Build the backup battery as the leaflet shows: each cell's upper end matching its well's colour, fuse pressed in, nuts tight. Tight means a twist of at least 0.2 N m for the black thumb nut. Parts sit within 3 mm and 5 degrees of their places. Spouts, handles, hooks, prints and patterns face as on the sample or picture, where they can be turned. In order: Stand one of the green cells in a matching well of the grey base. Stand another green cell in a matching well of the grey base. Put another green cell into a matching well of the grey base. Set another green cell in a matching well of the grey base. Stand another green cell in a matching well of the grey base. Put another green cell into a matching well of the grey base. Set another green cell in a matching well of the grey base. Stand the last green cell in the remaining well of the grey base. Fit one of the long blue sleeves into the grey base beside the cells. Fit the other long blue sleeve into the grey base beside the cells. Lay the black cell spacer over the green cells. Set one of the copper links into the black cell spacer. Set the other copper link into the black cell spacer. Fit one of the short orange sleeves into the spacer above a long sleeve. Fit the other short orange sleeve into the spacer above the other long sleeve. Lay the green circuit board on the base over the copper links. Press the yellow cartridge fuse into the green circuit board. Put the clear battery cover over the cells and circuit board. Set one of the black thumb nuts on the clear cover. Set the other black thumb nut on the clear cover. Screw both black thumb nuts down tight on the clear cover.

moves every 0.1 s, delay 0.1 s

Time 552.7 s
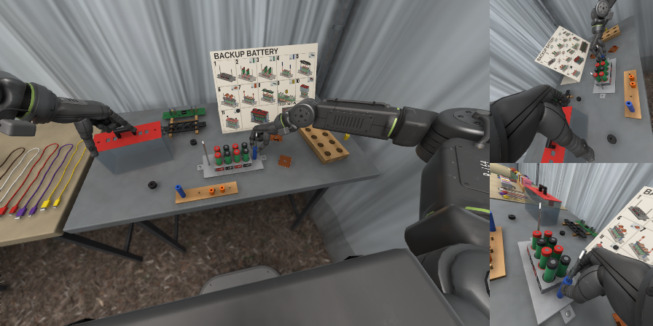C553 R512608348473593474425497567004t514528604i514551605m505538553r492535547l482535543e602553302 L427568317501600500445500417056t513508604i513416605m505463563r491466556l482467551e377528233

Rt500499500i500502500 L518522494495500493500t500487500i500509499l500500499
Rt500498500i500502500 L521527493494501492500t500488500i500509499
R500499499t500498500i500502500 L523529493494500491500t500488500i500511500
R501495499 L523530492494500490500t500488500i500513500
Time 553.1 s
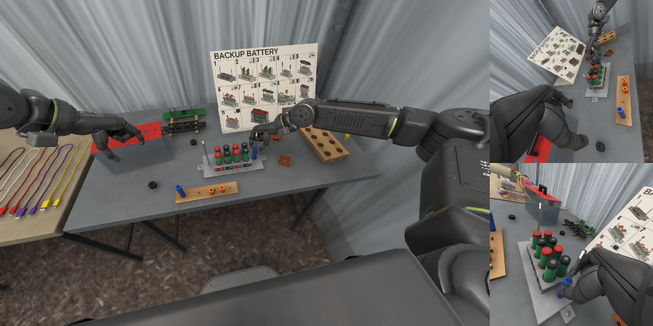C553 R512608348474593474425497567008t514526604i514554605m505538553r492535547l482535543e602553302 L433575315508599494444500417033t513492605i513429605m505463562r491466556l482467550e377530235

R500488499t499497500i499502500m500499504r500500503l500500501 L524530492494500490500t500494500i500507500r500500499
R500476499502499499500i499502500m500500505r500499503l500499504 L523530492494500490500t502475494i503524493m500500498r500500498l500500498
R500463498504498497500t499497500i499502500m500500505r500499506e502482500 L523531492494500490500t500501500i500502500m500501500r501500500l501500500
R500451498506497495500m500500504l500499502e500474500 L523531492494500490500t500497500i499503500
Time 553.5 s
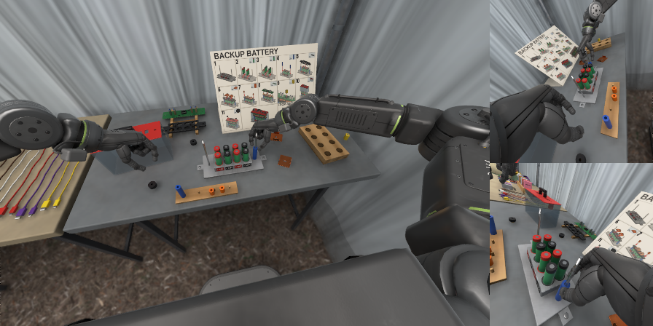C553 R512603348474593475425497566011t513523604i513556605m505537556r492535550l482534546e602551302 L441585313520597487445500417005t514474603i515449603m505463561r491466555l482467549e377532238

R501443497507496493500m500501503r500500502l500500501 L523531492494500491500t499508502i498490503m500500501r500500501l500500501
R509444495508496492500t500499501m500500502r500500502l500500501 L520529493495500492500
R523451491510496491500m500500502l500500502 L514526494496500494500
R539465487510496491500 L508519496
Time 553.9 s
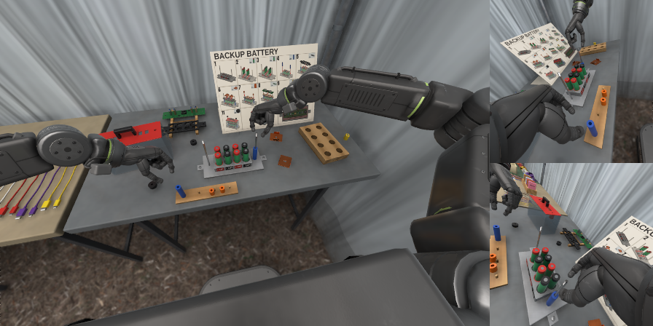C553 R514586347482597482422497563014t513521604i513557605m505537560r492534554l482533547e603543301 L449596311529594481444500417015t513480604i513441605m505463562r492466556l482467550e377535243

R550480483510495491500m500500502r500500502l501499502
R554494482509495492500r500500501
R553506483508496492500
R543514487507496492500
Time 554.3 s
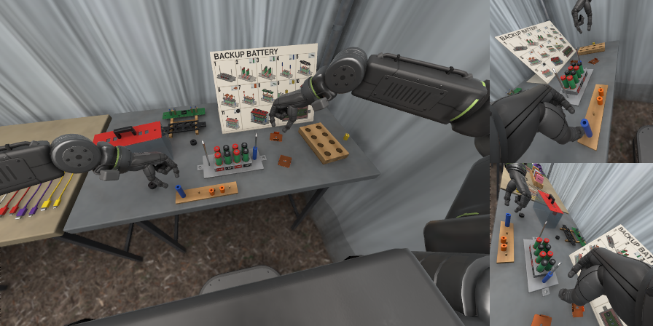C553 R530579343492600494419498559014t513521605i513557605m506537562r492534555l482532550e612541292 L450600310531593479444500417016t513481605i513441606m505463562r492466556l482467550e377537245

R528518491506497493500
R515516495504498495500
R506510497
L500500499
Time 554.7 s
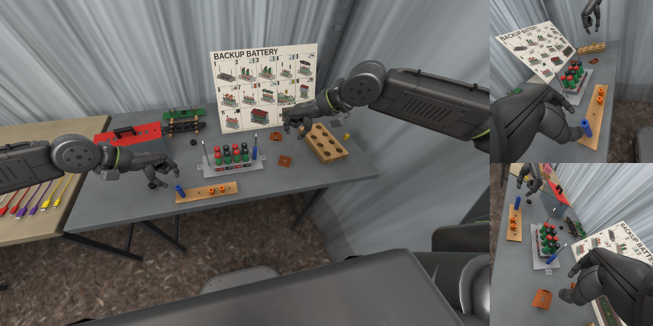C553 R539585340500600500417500556014t513521605i513557605m506537562r492534555l482532550e618544283 L450600310531593479444500417016t513481605i513441606m505463562r492466556l482467550e377537245

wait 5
R499500499
hold
hold
hold
R500499499 L502505498e500506502
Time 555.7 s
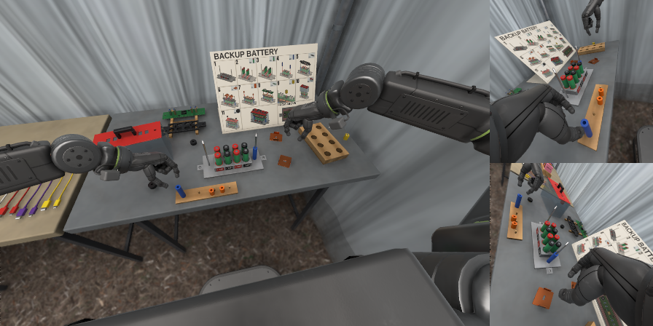C553 R539585340500600500417500556014t513521605i513557605m506537562r492534555l482532550e619544283 L450600310531593479444500417016t513481605i513441606m505463562r492466556l482467550e377537245

L504511498e500511504
L506516497
L506517496
L506515496
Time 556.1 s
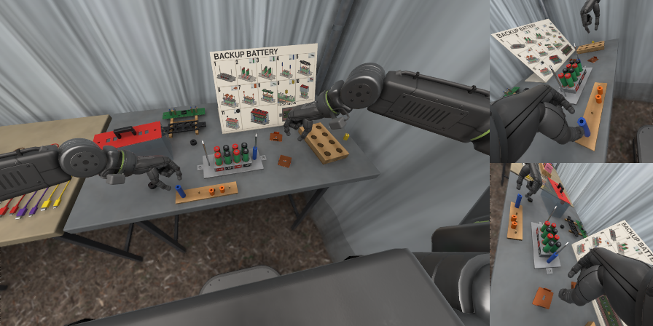C553 R539585340500600500417500556014t513521605i513557605m506537562r492534555l482532550e619544283 L451603310531593479444500417016t513481605i513441606m505463562r492466556l482467550e377540246

L505513496
L503508497
hold
hold
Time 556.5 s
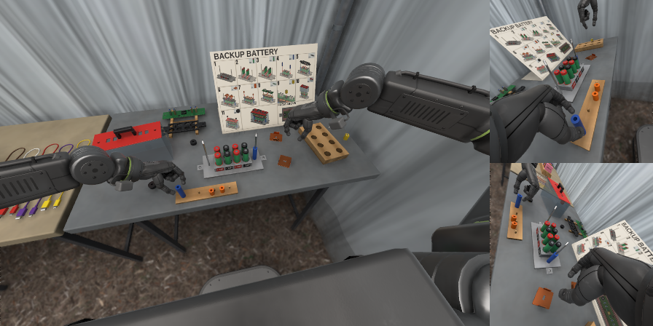C553 R539585340500600500417500556014t513521605i513557605m506537562r492534555l482532550e619544283 L453607309531593479444500417016t513481605i513441606m505463562r492466556l482467550e378541247

hold
L500500499t500496500i500503500
Lt500494500i500506500
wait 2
Lt500495499i500506499m500500499r500500499
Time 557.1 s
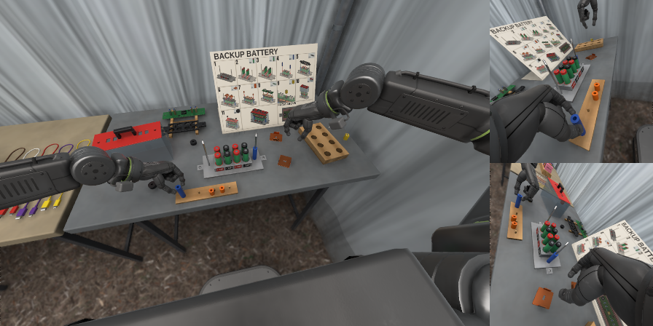C553 R539585340500600500417500556014t513521605i513557605m506537562r492534555l482532550e619544283 L453608309531593479444500417009t513476605i513445606m505463562r492466556l482467550e378542248

Lt500499500i500502500m499500500r500500499
L500498499t500497499i500505499
L500492499t501491497i502509497m500500498r500500498l501500498
L501485499t501485495i502514494r500500497
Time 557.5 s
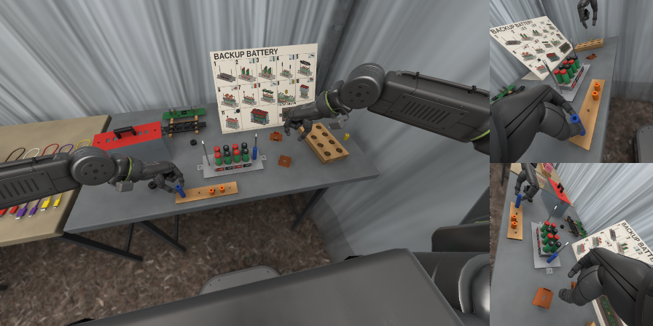C553 R539585340500600500417500556014t513521605i513557605m506537562r492534555l482532550e619544283 L453608309531593479444500417006t513474604i513448606m505463562r492466555l482467550e378542248

L502476502i502513495m501500497
L504467506500499500500m500500497r500500498l501500498
L508456512500498500500r500500498e505481506
L511447519500497500500m500500497r500500498l500500498e508477512
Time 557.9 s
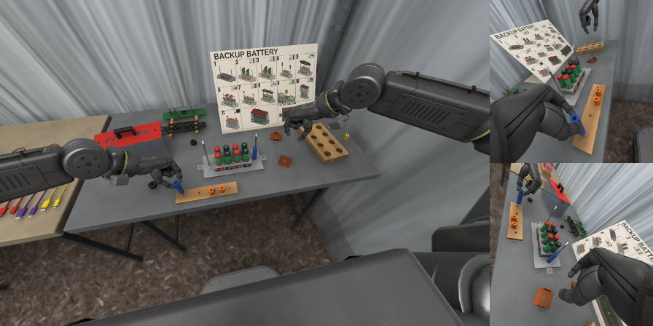C553 R539585340500600500417500556014t513521605i513557605m506537562r492534555l482532550e619544283 L453601310531593480445500417003t513473604i513450605m505463559r492466552l483467548e378540247

L514441523500496500500r500500498l500500498e511474516
L516439526500495500500e514472519
L519445532500495499500m500500498r500500498l500499498e519473526
L523454539500495499500e525473533
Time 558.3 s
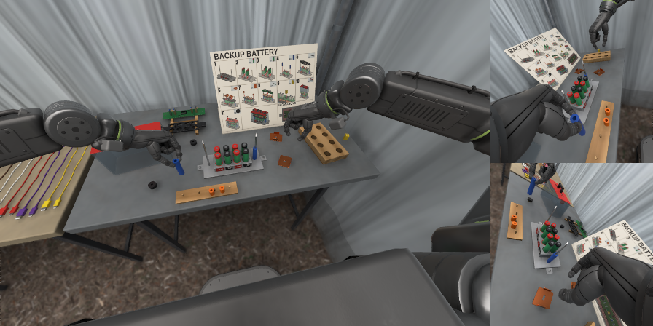C553 R539585340500600500417500556014t513521605i513557605m506537562r492534555l482532550e619544283 L457583317532593481448500414003t513473604i513450605m505463556r492466550l482467545e381531251

L527470546500495499500
L528486549500495500500m500500498r500499499l500499499
L524500541501496500500
L516507529
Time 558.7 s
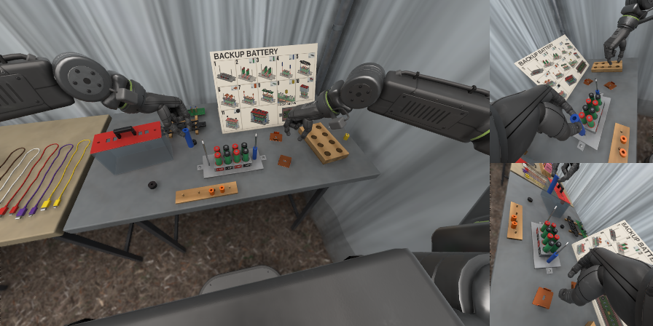C553 R539585340500600500417500556014t513521605i513557605m506537562r492534555l482532550e618544283 L465571331533592482453499412003t513473604i513450605m506463554r492466548l482466544e390524263

L508507515
Lm500499499r499499499l500499499
L501502500
L500501499
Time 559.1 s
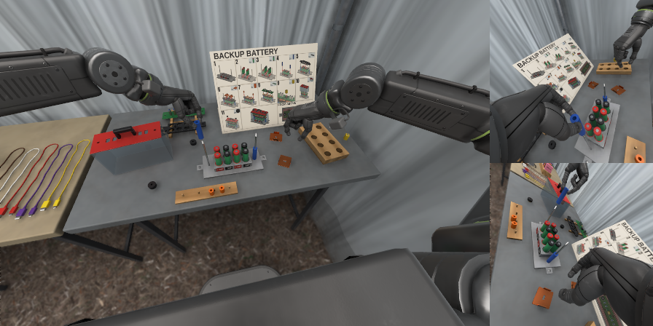C553 R539585340500600500417500556014t513521605i513557605m506537562r492534555l482532550e619544283 L469573339534593483455500411003t513473604i513450605m506463553r492465548l482465543e394524270

hold
hold
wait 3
L499500499500499500500
L499501500
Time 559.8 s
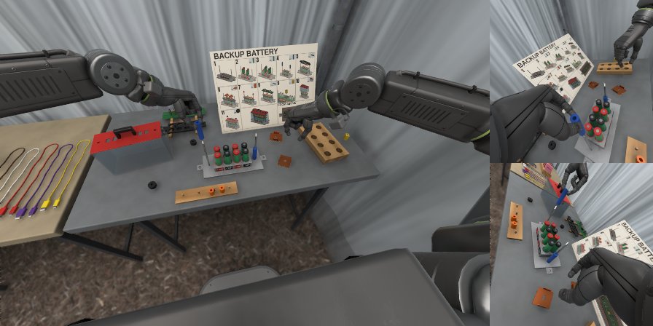C553 R539585340500600500417500556014t513521605i513557605m506537562r492534555l482532550e619544283 L469573339534593483455500411004t513473604i513450605m506462552r491465547l482465542e395524270

L499504499
L500506499
L500507499
L500509499
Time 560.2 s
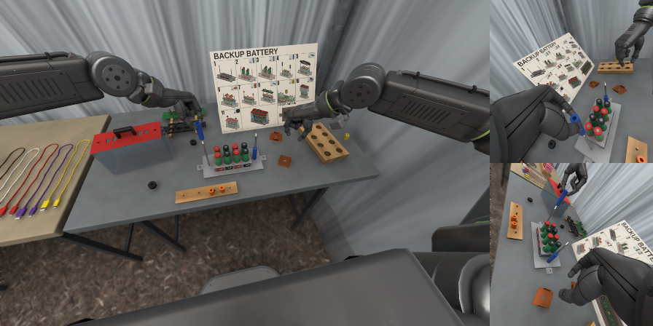C553 R539585340500600500417500556014t513521605i513557605m506537562r492534555l482532550e619544283 L469574339534593484456500410004t513473604i513450605m506462552r491465547l482465542e394524270

L500516499
L500524499e502506505
L499531499e502509506
L499535499
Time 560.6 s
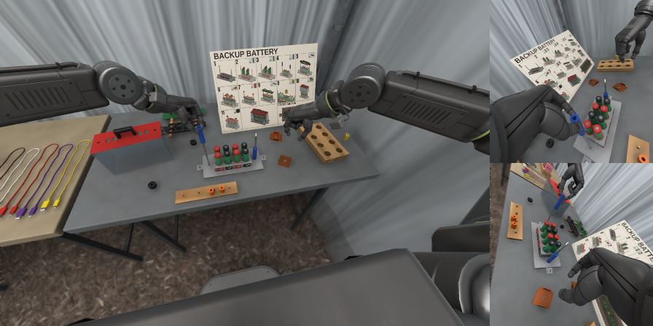C553 R539585340500600500417500556014t513521605i513557605m506537562r492534555l482532550e619544283 L469579339534593484456500410004t513473604i513450605m506462552r491465547l482465542e395526271

L499537498
L500537498
L500537499
L500537499
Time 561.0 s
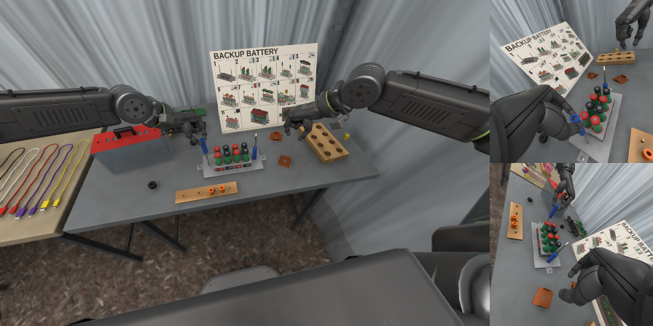C553 R539585340500600500417500556014t513521605i513557605m506537562r492534555l482532550e619544283 L469591339534593483456500410004t513473604i513450605m506462552r491465547l482465542e395530273

L500536499
L499532499e505512508
L499525499e505508507
L499517499e504505505
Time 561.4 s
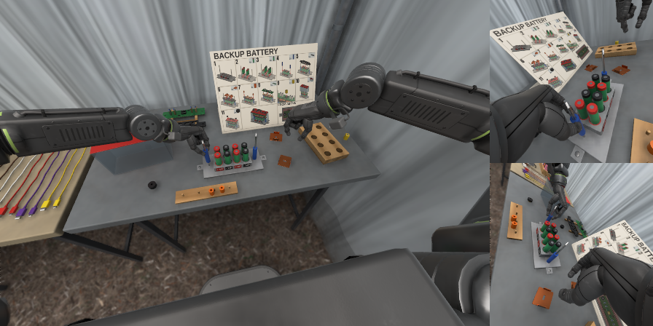C553 R539585340500600500417500556014t513521605i513557605m506537562r492534555l482532550e619544283 L469603339534593483456500410004t513473604i513450605m506462552r491465547l482465542e396536275

L500509499e502504503
Le501504502
hold
hold
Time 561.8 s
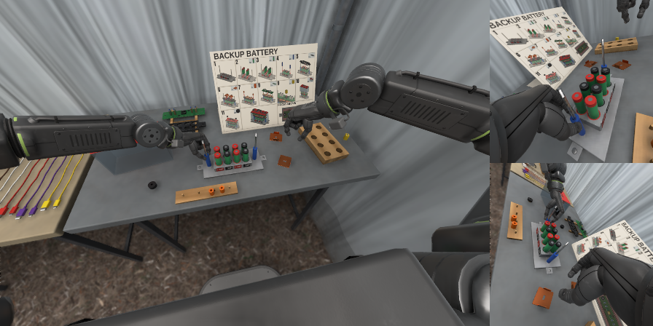C553 R539585340500600500417500556014t513521605i513557605m506537562r492534555l482532550e619544283 L469608339534593484456500410004t513473604i513450605m506462552r491465547l482465542e397537276

hold
Lt501489497i502509497r500499500
Lt500496499i500503499
Lt500501500i500499500r500501500
Lt500501500r500501500
Lt500502500i500498500
Lt500502500i500498500
Lt500503500i500497500
Lm500501502r500500501l500500501
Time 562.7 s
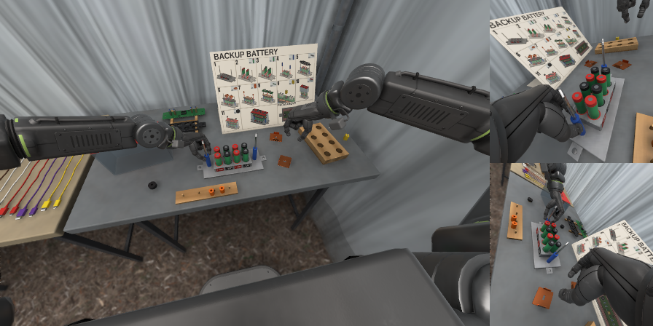C553 R539586340500600500417500556014t513521605i513557605m506537562r492534555l482532550e619544283 L469608340534593484456500410009t513476604i513446605m506462552r491465547l482465542e397537276

Lt500502500i500497500m500501505r500499504l500501503
Lm500502506r500500504l501502505
Lt500501500m500501506r500501503l500501503
Lm500500505r500502503l501501504
Li500499500r500501503l501501503
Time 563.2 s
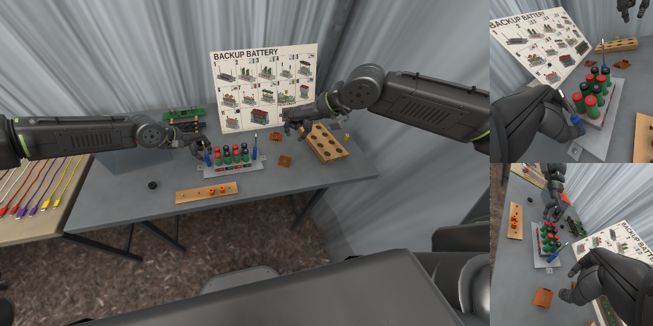C553 R539586340500600500417500556014t513521605i513557605m506537562r492534555l482532550e619544283 L469608339534593484456500410011t513478604i513443605m506464559r491465551l482466547e397537276

L500498498t500501500r500501503
L500497499r500500502l500500501
L500492499m500500501l500500501
L499485499
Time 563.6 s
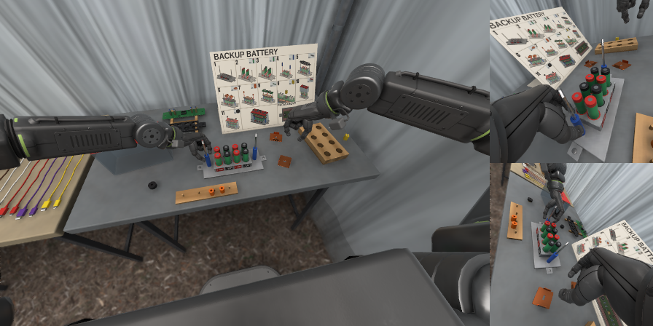C553 R539586340500600500417500556014t513521605i513557605m506537562r492534555l482532550e619544283 L469608339534593484456500410013t513479604i513442605m506464562r492467554l482467549e397537276

L499473498r500500501
L500464498
L500464499
L500471499
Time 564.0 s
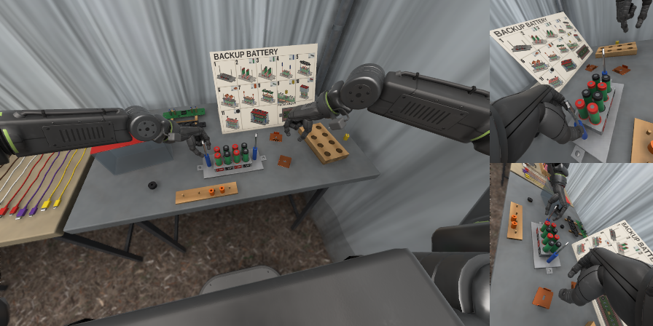C553 R539586340500600500417500556014t513521605i513557605m506537562r492534555l482532550e619544283 L469601339534593484456500410013t513479604i513442605m506464562r492467555l482467550e395534275

L500482499
hold
hold
hold
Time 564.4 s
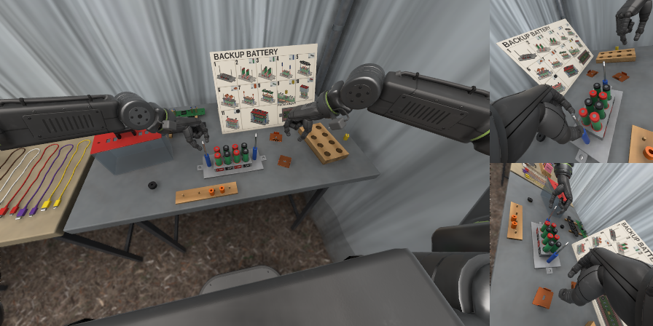C553 R539586340500600500417500556014t513521605i513557605m506537562r492534555l482532550e619544283 L469593339534593484456500410013t513479604i513442605m506464562r492467556l482467550e395532273

hold
Lt500501501i499498501
Lt500508502i500491502m499499510
Lt500518502i502481502m498488529
Lt500526499i505475499m497463539
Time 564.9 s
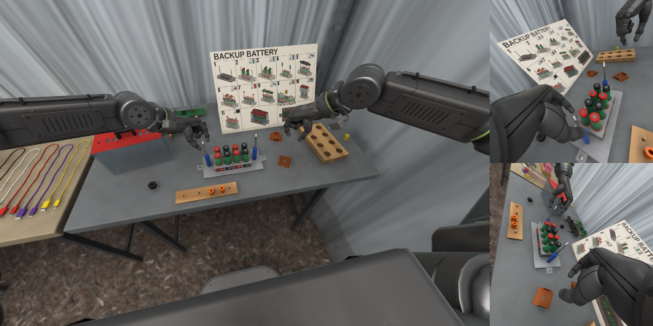C553 R539586340500600500417500556014t513521605i513557605m506537562r492534555l482532550e619544283 L469593339534593484456500410021t513484606i513436607m505464569r492467556l482467550e395532273

Lt500524497i504479497m499452531
Lt500515497i505488497m502462513
Lm502478502
Li502498500
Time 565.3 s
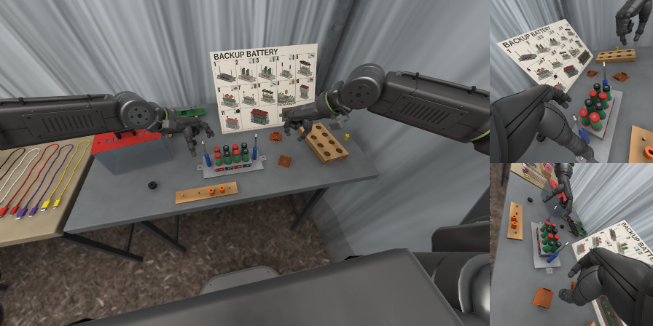C553 R539586340500600500417500556014t513521605i513557605m506537562r492534555l482532550e619544283 L469593339534593484456500410080t513509604i519412604m504417606r492467556l482467550e395532273

hold
L497500503500498501500t500496501i500506501m500505500
L493502509500496503500m500505500e506494504
L485506521501492505500t500495501m500505500
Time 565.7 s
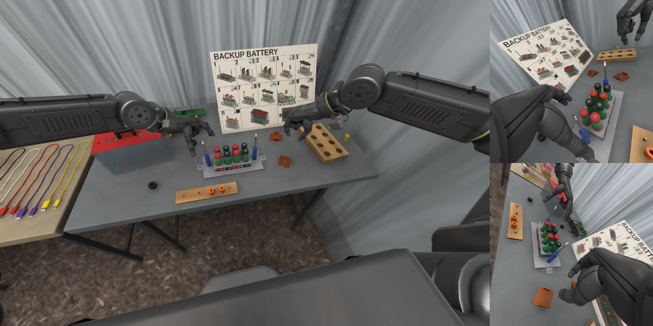C553 R539586340500600500417500556014t513521605i513557605m506537562r492534555l482532550e619544283 L469593340533593484457500410080t513508604i520415605m505414605r492467556l482467550e395532273

L477509533501487508500t500495501i500502500m500501500
L470512543502483510500t500490501i500504501m500503500r500499498l500500499
L466513549502481512500t500499500i501500500m500501500r500499500l501500500
L465514552502480512500i500499500l501500500e524505522
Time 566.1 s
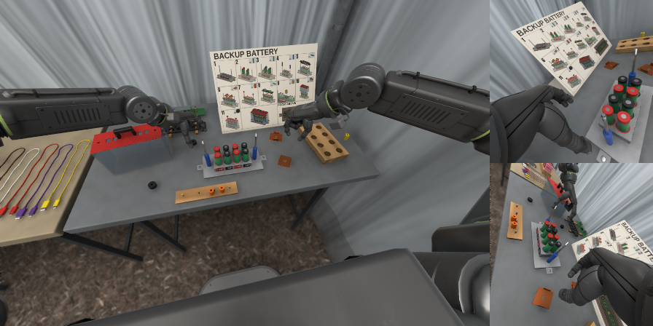C553 R539585340500600500417500556014t513521605i513557605m506537562r492534555l482532550e619544283 L461597351527596489470497405069t513500605i520419606m505418605r492466555l482467550e399530276

L464515553502479513500r500500501
L464515554503479513500i500499500e529516525
L463515554503479513500e532522526
L464515553503479512500t500501500
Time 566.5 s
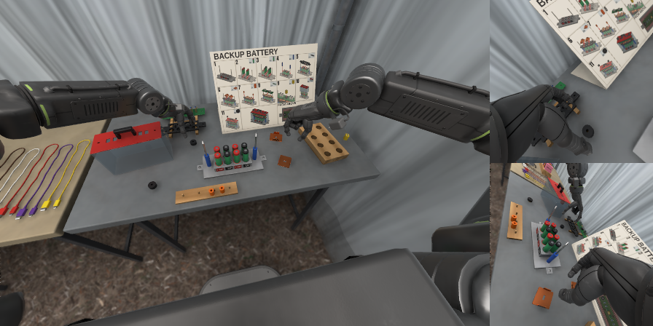C553 R539585340500600500417500556014t513521605i513557605m506537562r492534555l482532550e619544283 L449602370515599495493496400073t513503605i520417605m505418605r492466555l483467550e407532284

L465515552503479512500
L471516544503482511500
L479517530502487508500
L488514516
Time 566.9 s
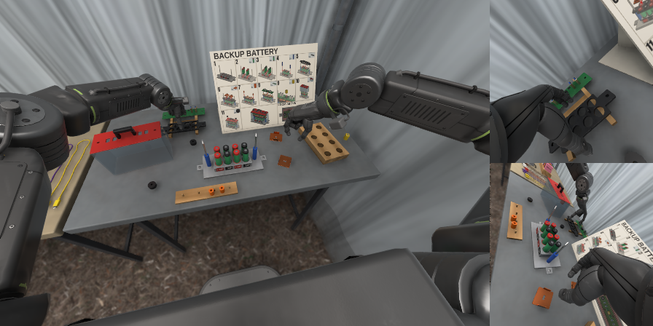C553 R539585340500600500417500556014t513521605i513557605m506537562r492534555l482532550e619544283 L438607386503600499516498401074t513504605i520417605m505418605r492466555l483467550e419541292

L493509507
hold
L499501499501499501500
hold
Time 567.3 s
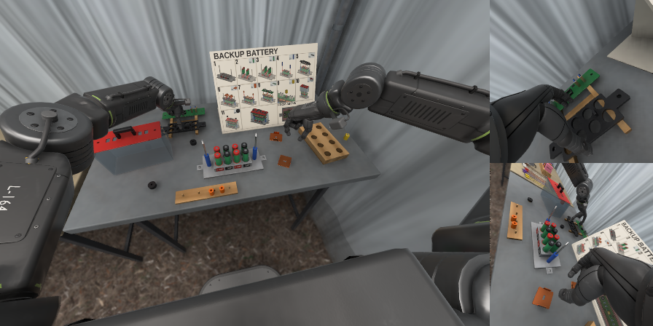C553 R539585340500600500417500556014t513521605i513557605m506537562r492534555l482532550e619544283 L435610389501600500520500402074t513504605i520417605m505418605r492466555l483467550e425546295

hold
hold
hold
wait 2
L499505498500501500500
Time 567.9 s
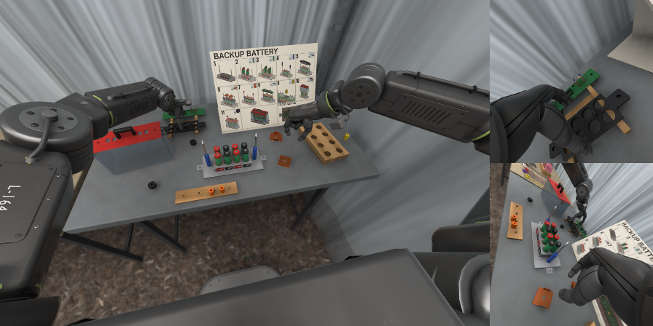C553 R539585340500600500417500556014t513521605i513557605m506537562r492534555l482532550e619544283 L435610389500600500520500402074t513504605i520417605m505418605r492466555l483467550e425546295

L499510498
L499515498e503518502
L499516499
L499515498
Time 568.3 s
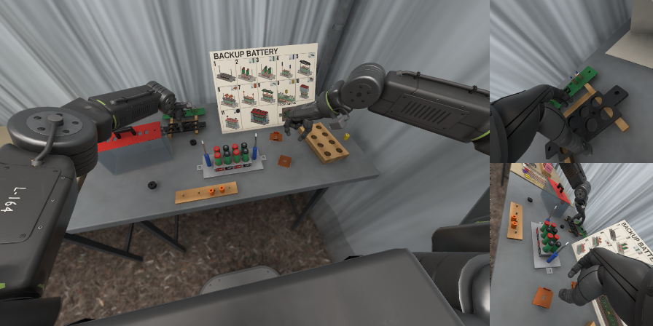C553 R539585340500600500417500556014t513521605i513557605m506537562r492534555l482532550e618544283 L435614389500600500519500402074t513504605i520417605m505418605r492466555l483467550e425549295

L499512498
L500508498
hold
hold
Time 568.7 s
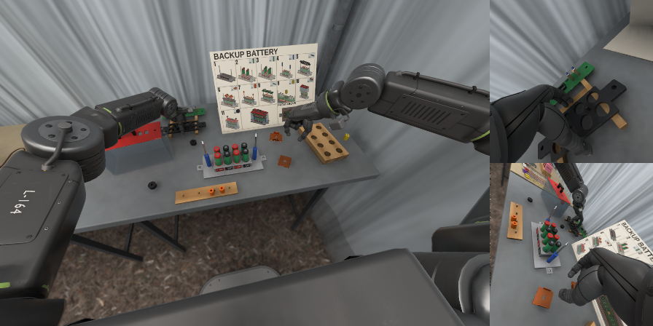C553 R539586340500600500417500556014t513521605i513557605m506537562r492534555l482532550e619544283 L435618389500600500520500402074t513504605i520417605m505418605r492466555l483467550e426553295

hold
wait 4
L499498497
hold
hold
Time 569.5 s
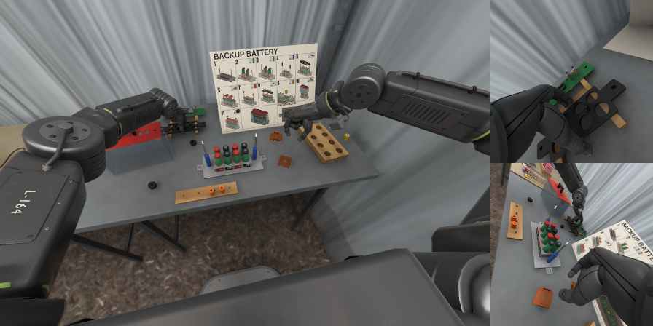C553 R539585340500600500417500556014t513521605i513557605m506537562r492534555l482532550e618544283 L435618389500600500519500402074t513504605i520417605m505418605r492466555l483467550e426553295

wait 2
Lt500496500i500505500m500505500
hold
Lt500496500i500504500m501505500
Lt500496500i500504500m501505500
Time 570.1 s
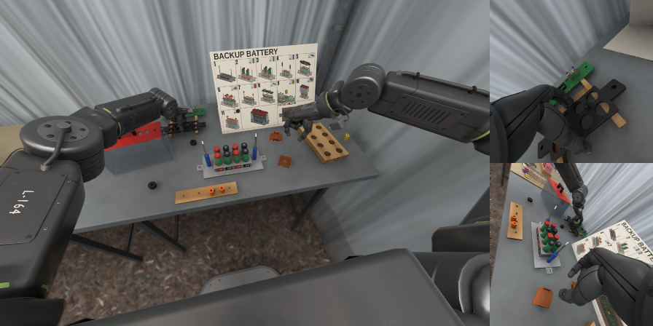C553 R539585340500600500417500556014t513521605i513557605m506537562r492534555l482532550e619544283 L435618389500600500520500402067t513501605i520421606m505421605r492466555l483467550e426553295

Lt500496500i500504500m500505500
Li500504500m500505500
Lt500497500i500504500m500505500
Lt500501500i500504500m500500499
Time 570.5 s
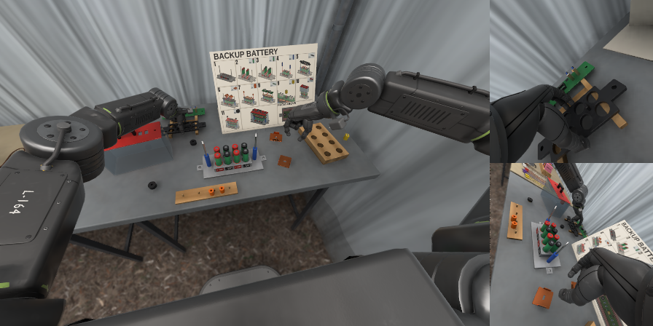C553 R539585340500600500417500556014t513521605i513557605m506537562r492534555l482532550e619544283 L435618389500600500520500402058t513497605i520426605m505427605r492466555l483467550e426553295

Li500504500m500499500
Lt500493500i500501500m500503500
Lt500485500i500504500m500507499r500500497l500500498
Lt501479499i499507500m500510499
L500496498t501481499i499508500l500500498
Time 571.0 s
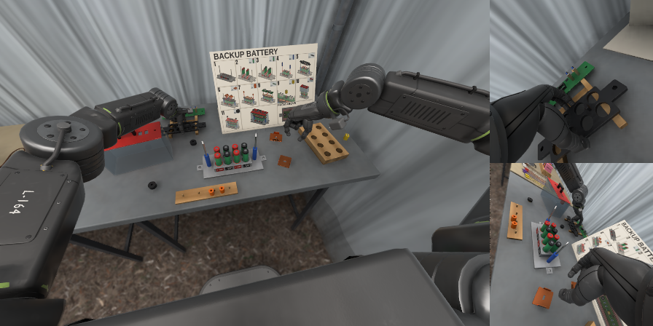C553 R539585340500600500417500556014t513521605i513557605m506537562r492534555l482532550e619544283 L435618389500600500520500402056t513497605i520428605m505428605r492466555l483467550e426553295

L500489498i499510499m500510498r500500498l500500498
L503478496r500500498
L508465491r500500498l501500498
L514455486
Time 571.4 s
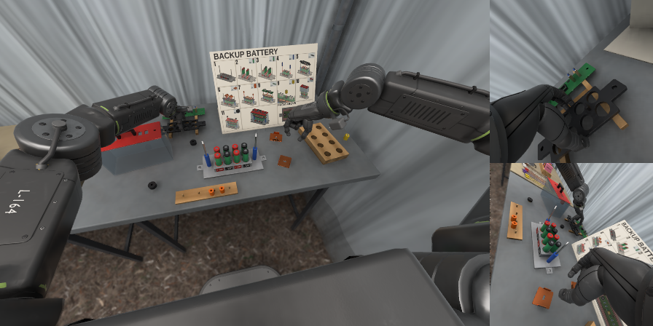C553 R539586340500600500417500556014t513521605i513557605m506537562r492534555l482532550e619544283 L435616389500600500520500402055t513496605i520428605m506428605r492466552l482467547e425551294

L518446482t501481499i500508500r500500498l500500498
L522443478e488457490
L525442476e492456489
L530449472i499509500r500499498l500499499
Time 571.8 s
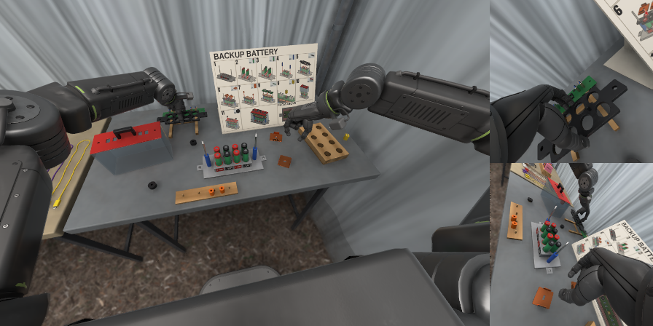C553 R539585340500600500417500556014t513521605i513557605m506537562r492534555l482532550e619544283 L441600384500600501520501402055t513496605i520428605m506428605r492466550l482467545e419538292

L537460466
L543473461
L547485457
L549492456r499499499l500499499e508478495
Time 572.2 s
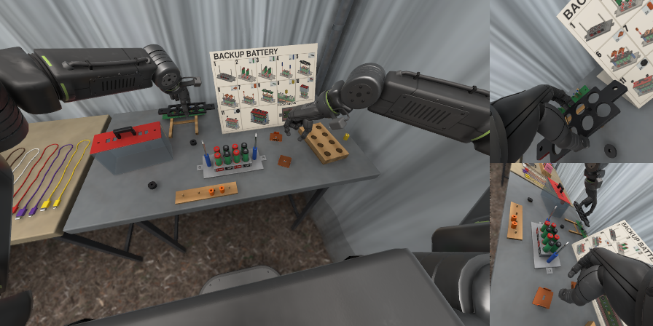C553 R539585340500600500417500556014t513521605i513557605m506537562r492534555l482532550e619544283 L453585375500600501520501402055t513496605i520428606m506428605r492465548l482466544e417525288

L550496455e513480498
L551497455e516482499
L551498454e519484501
L550498455e522486502
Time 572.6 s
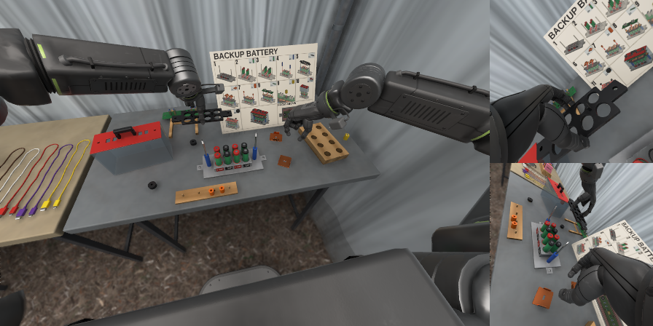C553 R539585340500600500417500556014t513521605i513557605m506537562r492534555l482532550e618544283 L469583360500600501520501402055t513496605i520428606m506429605r491465547l482465543e420518286

L549498457e524487503
L541501463e523492504
L530505472e518496504
L518507483
